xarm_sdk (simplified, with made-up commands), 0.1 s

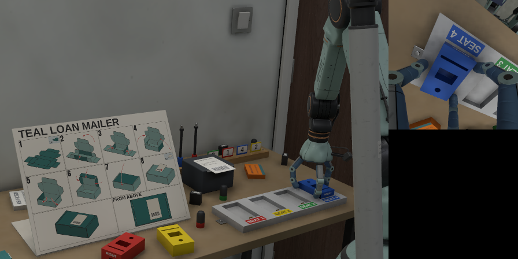R 279 -229 35, 0 0 -100, 21 98 0, 84, tips 0 -56 147, 40 24 146, -41 24 147. Base. Camera -535 1214 702, 64 -71 -30, -73 -68 5
arm.set_servo_cartesian([278.7, -228.8, 34.8, -179.8, 0.2, 167.9])
arm.set_gripper_position(502)
arm.move_thumb(0.0, -56.5, 146.9)
arm.move_index(39.7, 23.6, 146.2)
arm.move_middle(-40.7, 23.8, 146.5)
base.move(0.0, 0.0, 0.0)

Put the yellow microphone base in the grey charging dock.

arm.set_servo_cartesian([278.7, -228.8, 35.8, -179.8, 0.2, 167.9])
arm.set_gripper_position(546)
arm.move_thumb(0.0, -53.6, 146.9)
arm.move_index(47.1, 27.3, 145.9)
arm.move_middle(-46.2, 26.6, 146.3)
